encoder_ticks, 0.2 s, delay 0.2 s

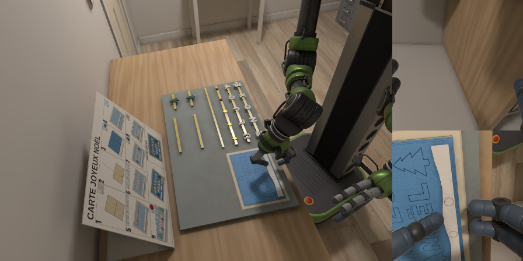R joints -46 24 89 -31 -95 -123, 487 135 39, -10 3 -99, -94 32 10, 25, tips 0 -23 131, 12 19 131, -12 19 131. L joints 35 -10 134 18 -99 -31, 492 371 143, 94 -5 -34, -34 1 -94, 126, tips 0 75 145, 12 -74 147, -12 -74 147. Torso joints 611. Base. Camera 869 469 776, -25 -61 -76, -88 47 -9
1528,2316,3057,1700,966,652,25,0,-23,131,12,19,131,-12,19,131,2448,1931,3576,2256,921,1693,126,0,75,145,12,-74,147,-12,-74,147,611,0,0,2048

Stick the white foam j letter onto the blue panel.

1595,2193,3260,1655,908,614,23,0,-21,129,12,19,131,-12,19,130,2448,1931,3575,2256,921,1693,126,0,75,145,12,-74,147,-12,-74,147,611,0,0,2048
